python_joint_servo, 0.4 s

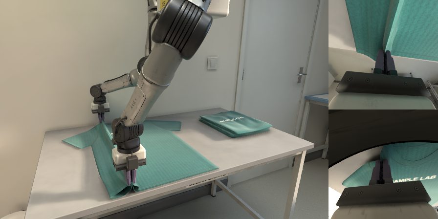R joints 8 -10 44 72 -13 -71 51, 350 -371 48, 0 0 -100, -100 0 0, 4. L joints 47 34 -117 77 50 -39 -18, 350 252 48, 0 0 -100, -100 0 0, 4. Torso joints 662. Base. Camera 491 831 449, -40 -87 -28, -91 41 0
right.servo_j([0.134, -0.176, 0.760, 1.261, -0.232, -1.248, 0.894])
right.gripper.move(0.004)
left.servo_j([0.819, 0.599, -2.035, 1.343, 0.880, -0.673, -0.321])
left.gripper.move(0.004)
torso.move(0.662)
base.move(0.000, 0.000, 0.000)

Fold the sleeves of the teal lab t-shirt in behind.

right.servo_j([0.066, -0.218, 0.751, 1.448, -0.211, -1.353, 0.861])
right.gripper.move(0.000)
left.servo_j([0.837, 0.684, -2.025, 1.525, 0.783, -0.753, -0.227])
left.gripper.move(0.000)
